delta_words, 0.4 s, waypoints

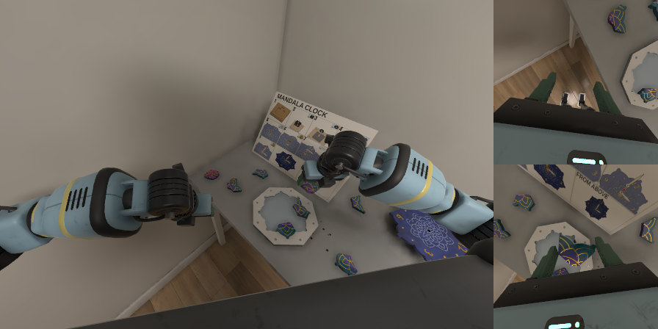R 217 458 365, -3 94 33, 100 1 4, 71. L -142 461 252, -1 95 32, 100 -1 5, 71. Base. Head -9 46. Camera 595, 0 72 70, 100 0 0

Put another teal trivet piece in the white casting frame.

R right 0 tipaway 0 close 8 L right 0 B506496552 E499500
